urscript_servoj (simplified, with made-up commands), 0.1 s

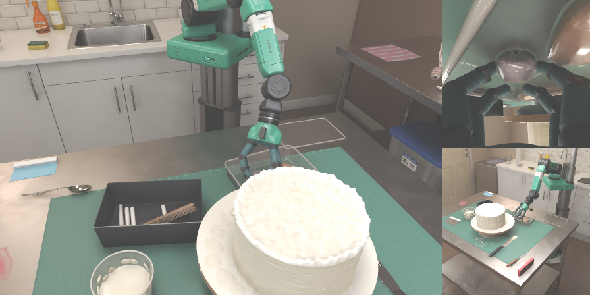R joints -54 65 80 -74 27 22, 543 479 37, 58 7 -81, -12 99 0, 47, tips 18 -31 147, 18 32 147, -18 17 144, -18 -17 144. Torso joints 936. Camera 1219 745 638, -72 -40 -57, -49 87 0
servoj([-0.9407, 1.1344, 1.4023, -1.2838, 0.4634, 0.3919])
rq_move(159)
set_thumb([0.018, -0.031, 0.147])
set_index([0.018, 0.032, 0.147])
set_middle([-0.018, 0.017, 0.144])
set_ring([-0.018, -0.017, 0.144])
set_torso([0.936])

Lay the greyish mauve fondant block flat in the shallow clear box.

servoj([-0.9405, 1.1338, 1.4032, -1.2841, 0.4634, 0.3924])
rq_move(147)
set_thumb([0.018, -0.035, 0.146])
set_index([0.018, 0.036, 0.146])
set_middle([-0.018, 0.021, 0.144])
set_ring([-0.018, -0.021, 0.144])
